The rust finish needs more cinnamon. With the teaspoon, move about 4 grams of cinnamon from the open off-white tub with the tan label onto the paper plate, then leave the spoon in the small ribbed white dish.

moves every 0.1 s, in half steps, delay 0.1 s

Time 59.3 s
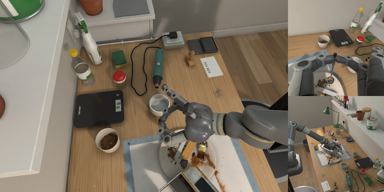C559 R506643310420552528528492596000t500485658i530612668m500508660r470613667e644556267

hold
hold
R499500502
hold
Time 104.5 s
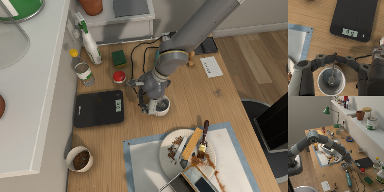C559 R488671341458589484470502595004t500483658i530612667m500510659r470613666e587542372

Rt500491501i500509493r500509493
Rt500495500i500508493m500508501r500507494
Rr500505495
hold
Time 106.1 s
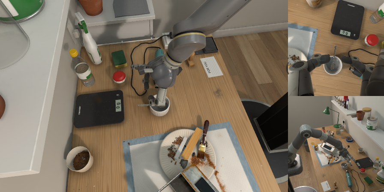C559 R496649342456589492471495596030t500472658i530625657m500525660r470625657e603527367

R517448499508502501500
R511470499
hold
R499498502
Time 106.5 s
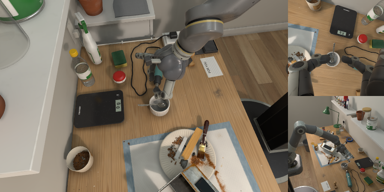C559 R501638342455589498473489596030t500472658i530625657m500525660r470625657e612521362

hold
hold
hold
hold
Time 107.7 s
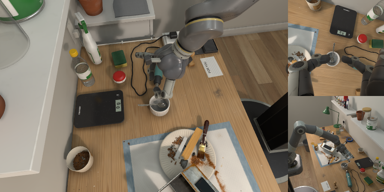C559 R501637342455589498473489596030t500472658i530625657m500525660r470625657e612521362

hold
hold
hold
hold
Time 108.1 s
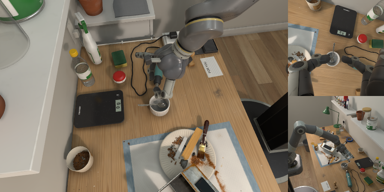C559 R501637342455589498473489596030t500472658i530625657m500525660r470625657e612521362

hold
hold
hold
hold
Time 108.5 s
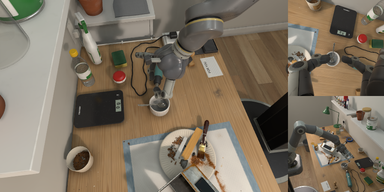C559 R501637342455589498473489596030t500472658i530625657m500525660r470625657e612521362

hold
hold
hold
hold
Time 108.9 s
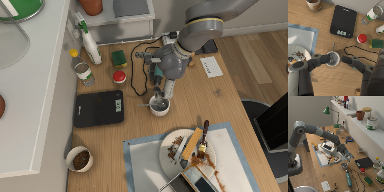C559 R501637342455589498473489596030t500472658i530625657m500525660r470625657e612521362

hold
hold
hold
hold
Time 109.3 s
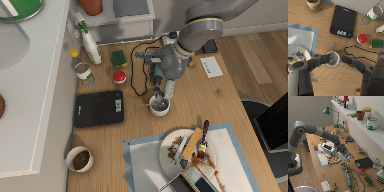C559 R501637342455589498473489596030t500472658i530625657m500525660r470625657e612521362

hold
hold
hold
hold
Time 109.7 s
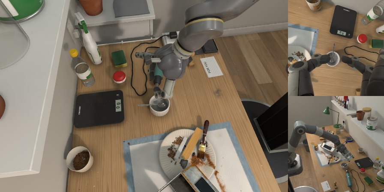C559 R501637342455589498473489596030t500472658i530625657m500525660r470625657e612521362

hold
hold
hold
hold
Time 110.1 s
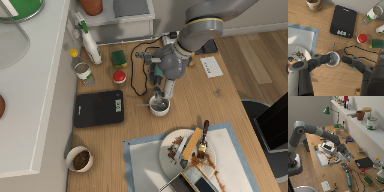C559 R501637342455589498473489596030t500472658i530625657m500525660r470625657e612521362

hold
hold
hold
hold
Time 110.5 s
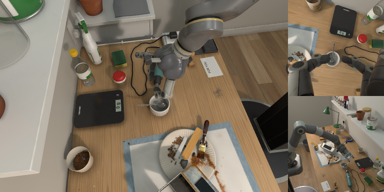C559 R501637342455589498473489596030t500472658i530625657m500525660r470625657e612521362

hold
hold
hold
hold
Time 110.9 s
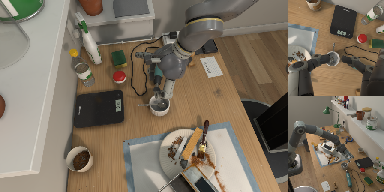C559 R501637342455589498473489596030t500472658i530625657m500525660r470625657e612521362

hold
hold
hold
hold
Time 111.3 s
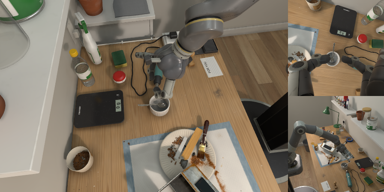C559 R501637342455589498473489596030t500472658i530625657m500525660r470625657e612521362

hold
hold
hold
hold
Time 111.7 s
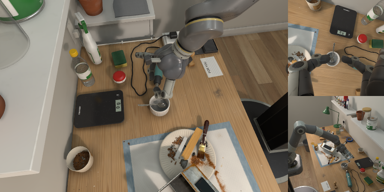C559 R501637342455589498473489596030t500472658i530625657m500525660r470625657e612521362

done
